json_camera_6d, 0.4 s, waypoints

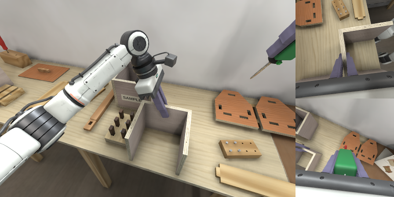R 330 -115 342, 0 41 91, 100 1 -1, 42. L 64 49 509, 38 75 54, -29 65 -70, 12. Base. Head 0 43. Camera 498, 0 -73 -68
{"right": {"position": [0.330, -0.115, 0.342], "rotation": [0.007, -0.912, 0.409, 1.000, 0.005, -0.007], "gripper": 0.042}, "left": {"position": [0.064, 0.049, 0.509], "rotation": [0.878, -0.112, -0.466, -0.288, 0.654, -0.699], "gripper": 0.012}, "base": [0.000, 0.000, 0.000], "head": [0.001, 0.751]}

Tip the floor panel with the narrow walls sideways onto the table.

{"right": {"position": [0.330, -0.116, 0.341], "rotation": [0.007, -0.912, 0.409, 1.000, 0.005, -0.007], "gripper": 0.032}, "left": {"position": [0.064, 0.049, 0.509], "rotation": [0.878, -0.112, -0.466, -0.288, 0.655, -0.698], "gripper": 0.034}, "base": [0.000, 0.000, 0.000], "head": [0.003, 0.751]}
